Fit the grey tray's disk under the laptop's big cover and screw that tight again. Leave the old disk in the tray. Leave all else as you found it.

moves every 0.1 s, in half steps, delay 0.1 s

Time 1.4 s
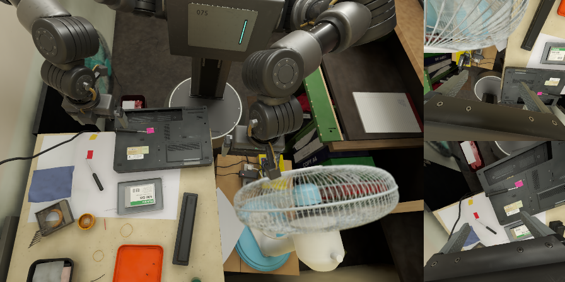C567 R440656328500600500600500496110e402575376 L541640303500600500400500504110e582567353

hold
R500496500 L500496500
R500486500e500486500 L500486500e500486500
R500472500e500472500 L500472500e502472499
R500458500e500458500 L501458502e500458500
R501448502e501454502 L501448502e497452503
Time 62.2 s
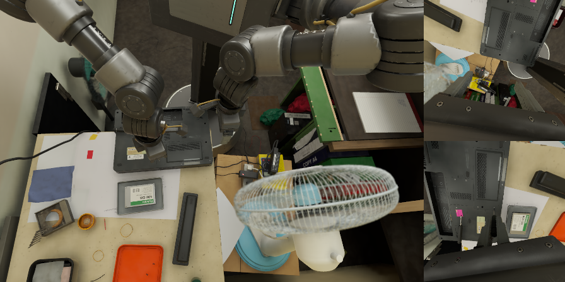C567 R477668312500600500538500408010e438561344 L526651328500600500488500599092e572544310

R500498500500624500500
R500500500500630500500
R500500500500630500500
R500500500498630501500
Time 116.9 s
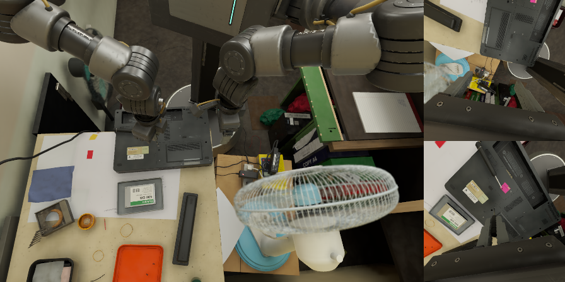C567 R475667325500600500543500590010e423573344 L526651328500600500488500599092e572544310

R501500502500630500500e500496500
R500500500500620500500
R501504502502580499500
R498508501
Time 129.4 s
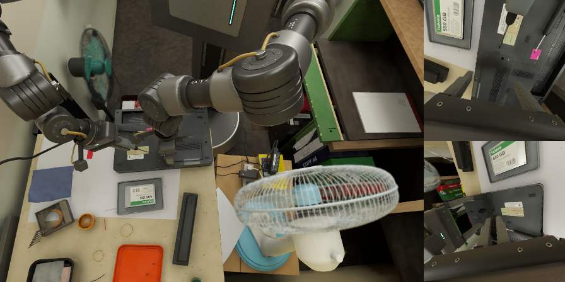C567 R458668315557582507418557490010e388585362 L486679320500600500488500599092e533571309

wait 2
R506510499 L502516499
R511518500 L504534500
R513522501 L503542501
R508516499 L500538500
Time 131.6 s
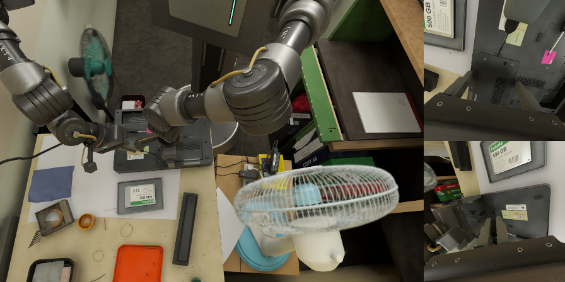C567 R461673316556583507418556490010e391588360 L486690320499600500488500599092e532579309

R507492501 L500504500
R504490500 L500504500
hold
hold
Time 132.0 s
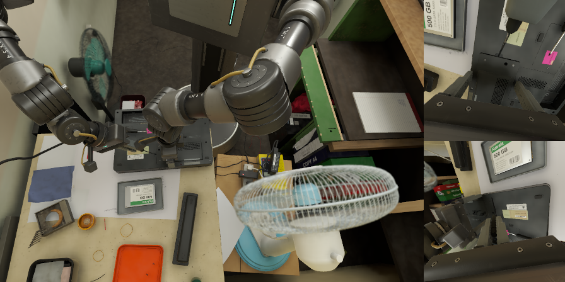C567 R462671316555583507418556490010e391587360 L486691320499600500488500599092e532580309

hold
L501504502500502500495
hold
hold
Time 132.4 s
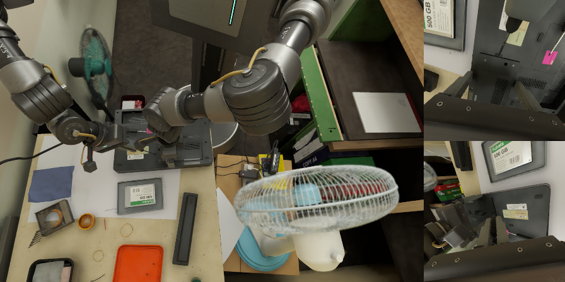C567 R462671316556583507418556490010e391587360 L486691320500600500488500599087e531580309

hold
L502504499500500500497
hold
L502504499500500500496
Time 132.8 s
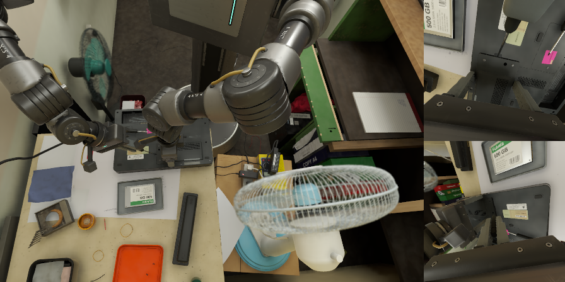C567 R462671316556583507418556490010e391587360 L486691320500600500488500599084e531580309

hold
hold
L502504499500500500495
hold
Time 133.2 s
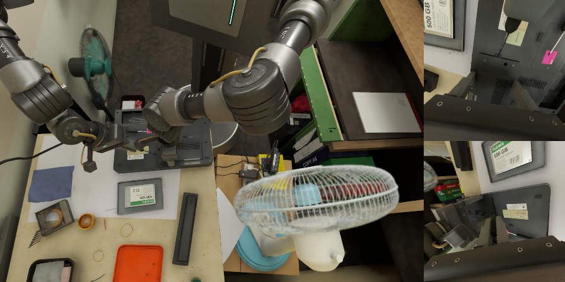C567 R462671316556583507418556490010e391587360 L486691320500600500488500599079e531580309

L502504499500500500494
hold
hold
hold
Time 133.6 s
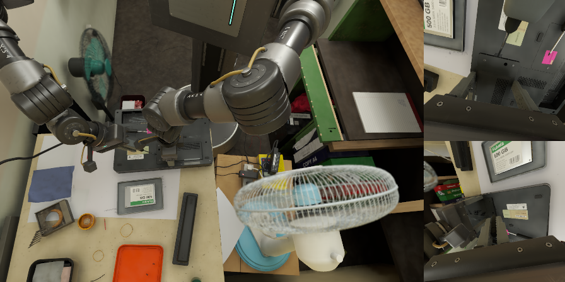C567 R462671316556583507418556490010e391587360 L486691320500600500488500599079e531580309

hold
hold
hold
hold
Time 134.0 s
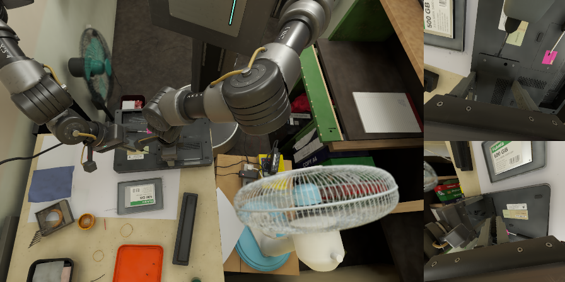C567 R462671316556583507418556490010e391587360 L486691320500600500488500599079e531580309

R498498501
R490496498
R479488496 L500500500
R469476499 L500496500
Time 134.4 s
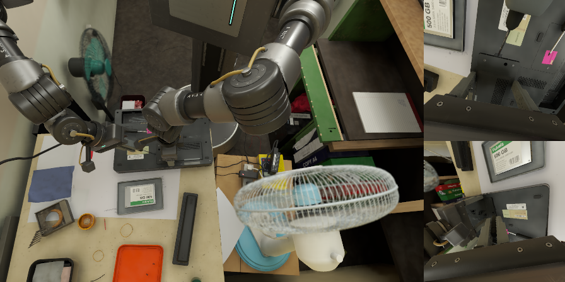C567 R460670315557582507419557490010e389587361 L486691320500600500488500599079e531580309

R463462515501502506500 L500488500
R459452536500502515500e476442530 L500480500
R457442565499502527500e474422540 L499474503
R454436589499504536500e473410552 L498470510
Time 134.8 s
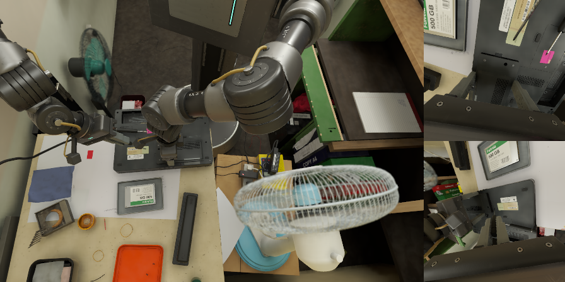C567 R453663320551586506415552491010e386581365 L486688320500600500488500599079e532578309

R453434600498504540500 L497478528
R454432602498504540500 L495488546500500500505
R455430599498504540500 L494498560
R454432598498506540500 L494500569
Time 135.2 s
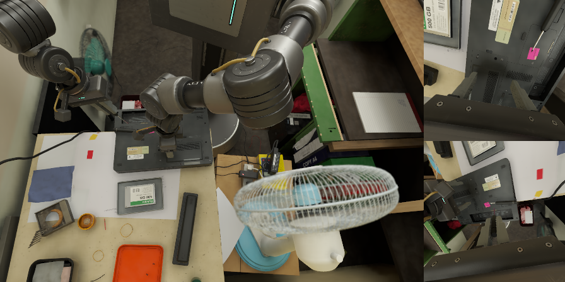C567 R442648342524597502403524493010e381559379 L485684328500600500488500599075e530575311

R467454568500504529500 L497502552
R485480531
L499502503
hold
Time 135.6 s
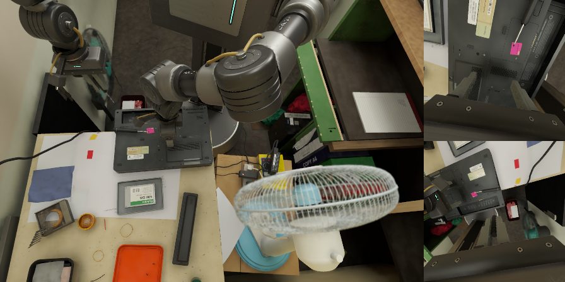C567 R438642351511599501401511495010e382552383 L485685334500600500488500599075e527576312

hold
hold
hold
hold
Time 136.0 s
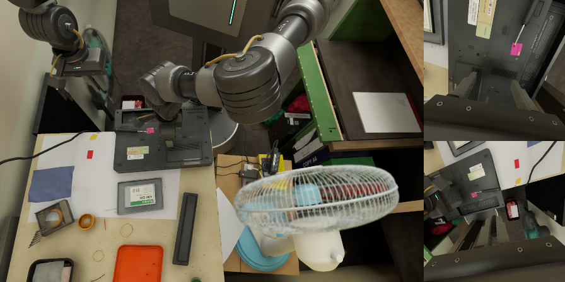C567 R438642351511599501401512495010e382552383 L484685335500600500488500599075e527576312

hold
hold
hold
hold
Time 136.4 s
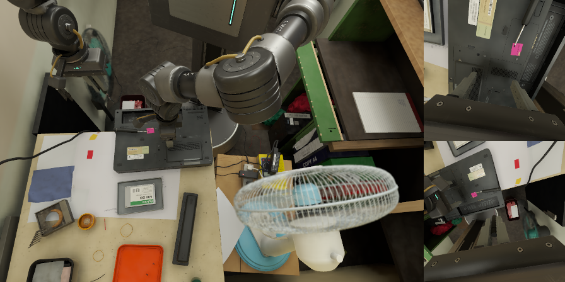C567 R438642350512599501401512495010e382552383 L484685334500600500488500599075e527576312

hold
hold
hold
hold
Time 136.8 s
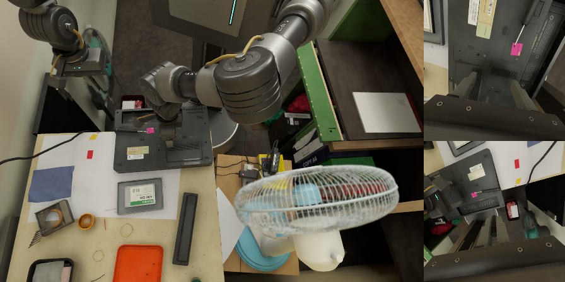C567 R438642350512599501401512495010e382552383 L484685334500600500488500599075e527576312

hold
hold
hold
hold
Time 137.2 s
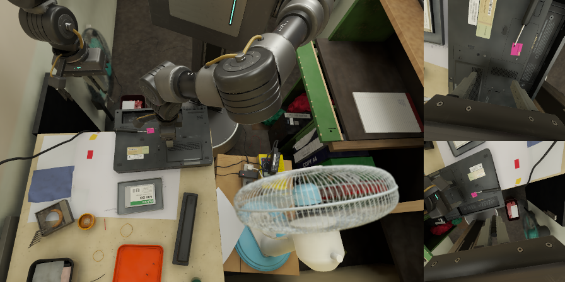C567 R438642350512599501401512495010e382552383 L484685334500600500488500599075e527576312

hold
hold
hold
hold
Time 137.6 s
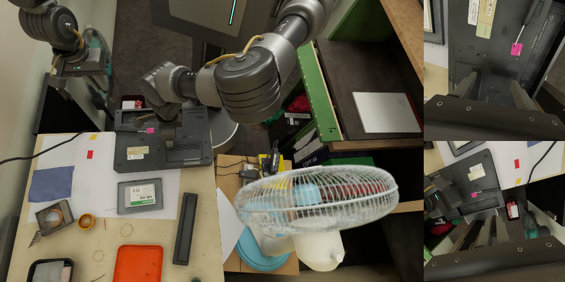C567 R438642350512599501401512495010e382552383 L484685334500600500488500599075e527576312

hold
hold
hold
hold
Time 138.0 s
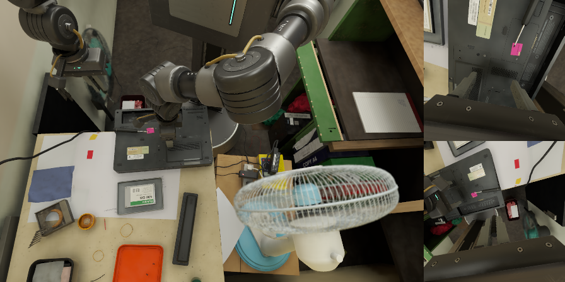C567 R438642350512599501401512495010e382552383 L484685334500600500488500599075e527576312

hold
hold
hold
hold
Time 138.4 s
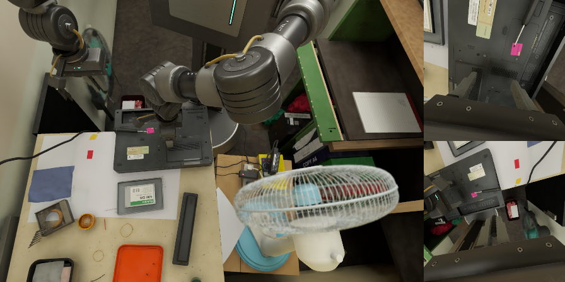C567 R438642350512599501401512495010e382552383 L484685334500600500488500599075e527576312

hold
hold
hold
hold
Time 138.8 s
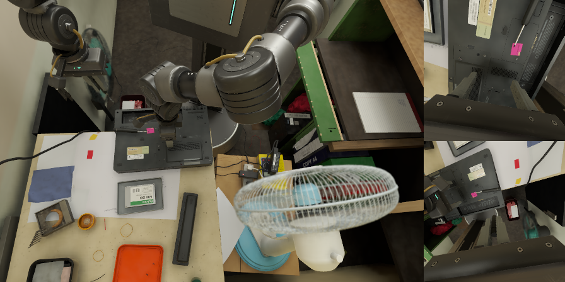C567 R438642350512599501401512495010e382552383 L484685334500600500488500599075e527576312

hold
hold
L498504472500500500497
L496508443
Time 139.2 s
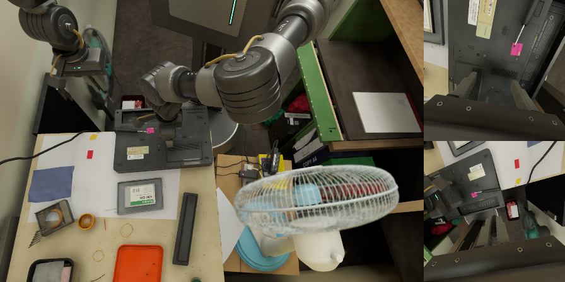C567 R438642350512599501401512495010e382552383 L484685333500600500489500599072e527576312

L493510426
L495510430
L495508441
L496506453e502500499
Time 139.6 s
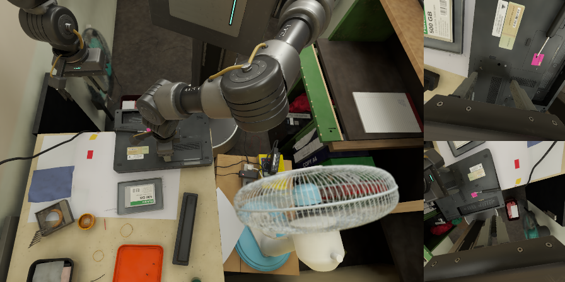C567 R438642350512599501401512495010e382552383 L483687320500600500488500599072e530578310

L497504469
L498502481
L499502492
hold
